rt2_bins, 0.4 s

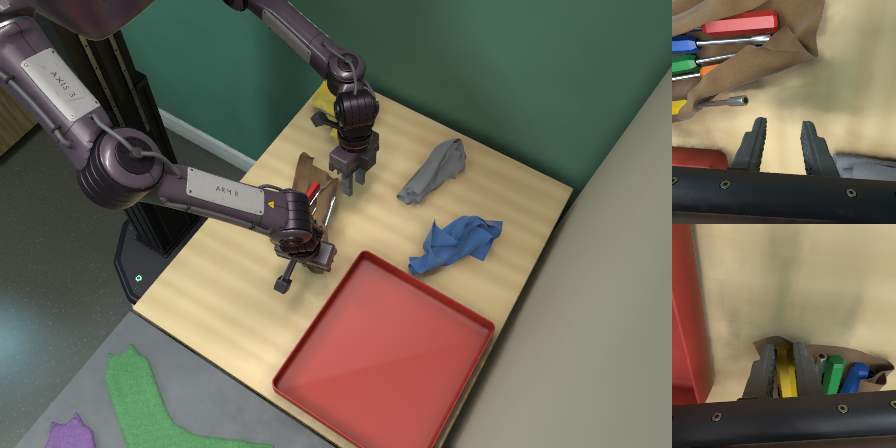R 494 -73 822, 0 21 -98, -97 -22 -5, 17. L 480 115 870, 13 -14 -98, 13 98 -12, 33. Base. Camera 799 -510 1957, -24 42 -88, 85 53 2

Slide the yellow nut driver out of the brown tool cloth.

0 128 128 128 128 128 128 255 118 134 132 132 127 82 179 128 128 128
